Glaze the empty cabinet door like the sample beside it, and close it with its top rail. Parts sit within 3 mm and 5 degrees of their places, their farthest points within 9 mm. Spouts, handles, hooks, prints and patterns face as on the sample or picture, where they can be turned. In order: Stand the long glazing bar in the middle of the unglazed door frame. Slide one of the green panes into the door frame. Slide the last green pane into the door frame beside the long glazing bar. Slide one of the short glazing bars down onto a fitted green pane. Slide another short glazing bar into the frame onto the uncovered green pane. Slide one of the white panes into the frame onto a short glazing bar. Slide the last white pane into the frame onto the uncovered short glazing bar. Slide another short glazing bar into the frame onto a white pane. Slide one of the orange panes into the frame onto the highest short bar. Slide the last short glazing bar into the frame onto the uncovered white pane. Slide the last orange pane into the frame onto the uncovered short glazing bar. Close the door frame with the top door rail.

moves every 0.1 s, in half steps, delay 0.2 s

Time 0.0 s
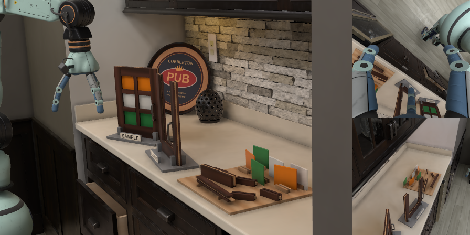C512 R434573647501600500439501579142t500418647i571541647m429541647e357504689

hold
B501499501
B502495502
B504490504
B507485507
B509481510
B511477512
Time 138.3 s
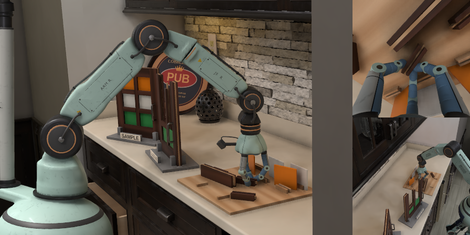C512 R551644676500600500562500578012t500480646i507509642m494509641e480532670

R500486500
R500472500
R500466500
R500468500
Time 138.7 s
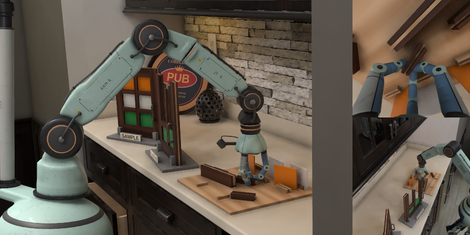C512 R551643676500600500562500578012t500480646i506509642m494509642e479532670

R502480500
R500492500
hold
hold
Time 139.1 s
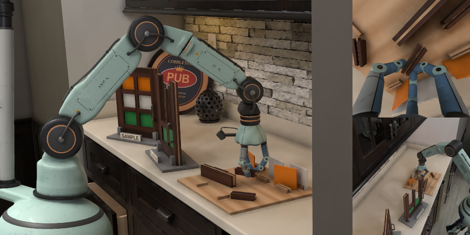C512 R551637677500600500562500578012t500480646i506509642m494509642e477529670

hold
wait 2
R486464517500508502500
R471426536500514502500
R463408545500516502500
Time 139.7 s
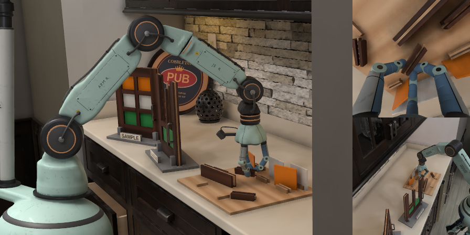C512 R551636677500600500563500578012t500480646i506509642m494509642e477529670

R460408546500516502500
R462410547500516502500
R462414547499516504500
R460416548499516504500
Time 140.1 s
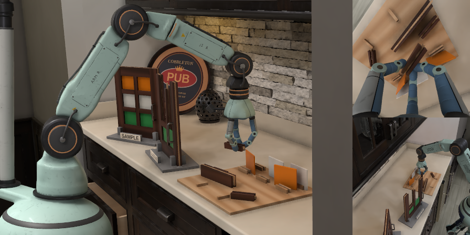C512 R543616687499600500572501570012t500480646i506509642m494509642e466521672

R460416550499516504500
R457416552500516502500
R457422554500516502500
R453422559500516502500
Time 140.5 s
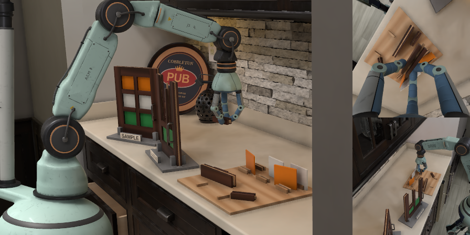C512 R534597697497600499580503560012t500480646i506509642m494509642e456515674

R451426560499514504500
R449430562501516504500
R448434566501516504500
R443442569499516504500
